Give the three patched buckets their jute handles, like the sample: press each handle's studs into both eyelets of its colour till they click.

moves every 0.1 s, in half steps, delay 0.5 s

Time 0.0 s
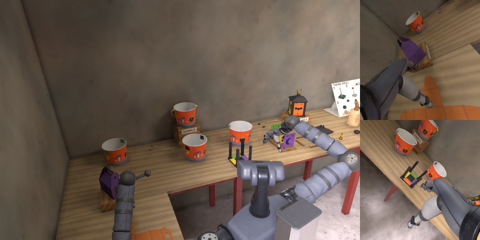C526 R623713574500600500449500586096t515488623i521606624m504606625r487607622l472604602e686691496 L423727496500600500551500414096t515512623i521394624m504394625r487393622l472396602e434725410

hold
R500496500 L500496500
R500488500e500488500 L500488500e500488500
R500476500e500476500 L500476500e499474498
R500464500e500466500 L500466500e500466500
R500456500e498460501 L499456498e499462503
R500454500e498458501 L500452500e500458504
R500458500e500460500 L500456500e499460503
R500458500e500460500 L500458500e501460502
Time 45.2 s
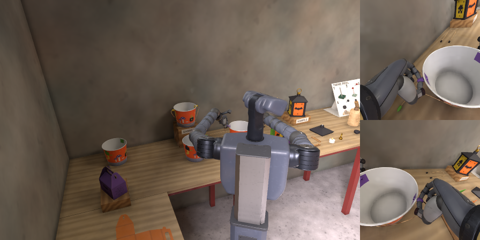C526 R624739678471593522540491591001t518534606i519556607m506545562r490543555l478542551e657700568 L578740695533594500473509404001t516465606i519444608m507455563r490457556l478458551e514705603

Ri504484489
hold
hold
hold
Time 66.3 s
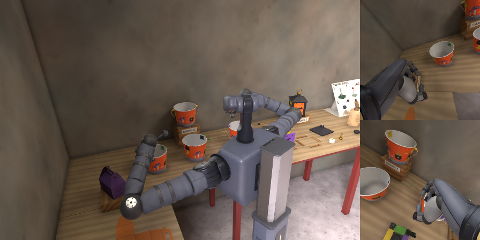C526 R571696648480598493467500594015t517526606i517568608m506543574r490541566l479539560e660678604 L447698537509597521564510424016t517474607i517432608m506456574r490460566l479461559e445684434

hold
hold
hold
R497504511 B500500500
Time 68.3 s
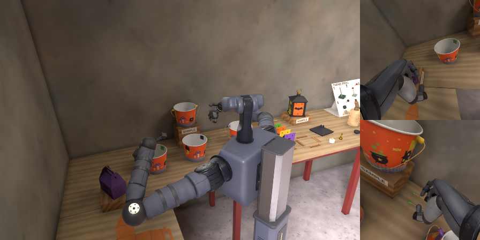C526 R547728694481598491463501593015t517526606i517568608m506543574r490541566l479539560e625692622 L445698531508597521568510427016t517474607i517432608m506456574r490460566l479461559e448684428

R505560502
R503540501
R501520502
R500508500
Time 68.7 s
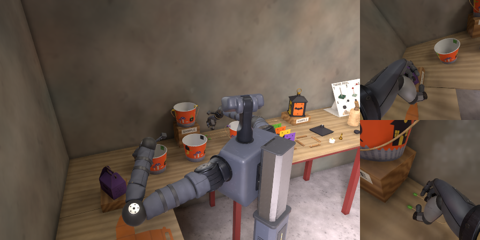C526 R545748703481598492463501593015t517526606i517568608m506543574r490541566l479539560e615699622 L445698531508597521568510427016t517474607i517432608m506456574r490460566l479461559e448684428

hold
hold
hold
R499504498
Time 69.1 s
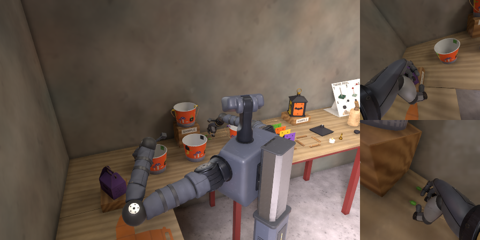C526 R546762703481598492463500593015t517526606i517568608m506543574r490541566l479539560e612705621 L445698531508597521568510427016t517474607i517432608m506456574r490460566l479461559e448684428

R495512496
R493520495
R491526496500498500500
R494528497
R498524497
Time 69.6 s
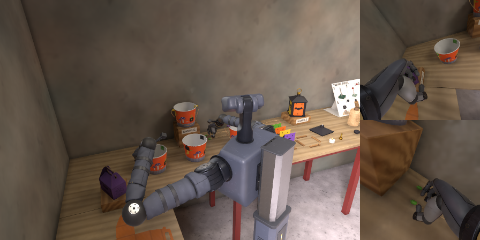C526 R546763703481598492463500593015t517526606i517568608m506543574r490541566l479539560e612705621 L445698531508597521568510427016t517474607i517432608m506456574r490460566l479461559e448684428

R499516498
R500508500
R500504500
hold
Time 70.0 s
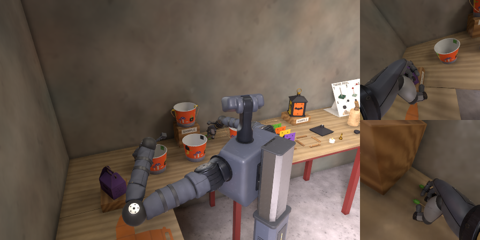C526 R544767702481598492463500593015t517526606i517568608m506543574r490541566l479539560e610707620 L445698531508597521568510427016t517474607i517432608m506456574r490460566l479461559e448684428

hold
Rt501504500i501496500 Lt500503500i500497500
R500502500t501505500i501495500
Ri501495500
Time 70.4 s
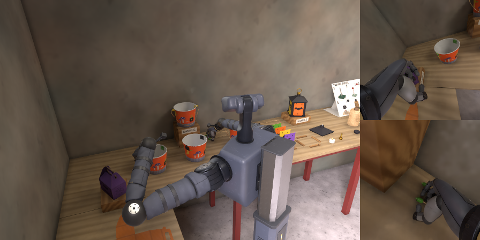C526 R544771702481598492463500593015t517526606i517568608m506543574r490541566l479539560e609709620 L445698531508597521568510427016t517474607i517432608m506456574r490460566l479461559e448684428

Ri500495500
Rt500502500i500495500
Ri500495500
Rt500503500i501495500
Rt500503500i501495500
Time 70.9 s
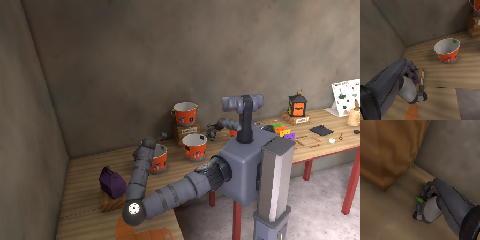C526 R544771702481598492463500593011t517528606i518565608m506543574r490541566l479539560e609709620 L445698531508597521568510427019t517476607i517430608m506456574r490460566l479461559e448684428

R500492500t500501500i500499500
R500478500t501506497i501494496m500500499r500500498l500501499
R500456500t501513493i502488492m500500497r500500497l501500497
R500436500t502517490i503484489
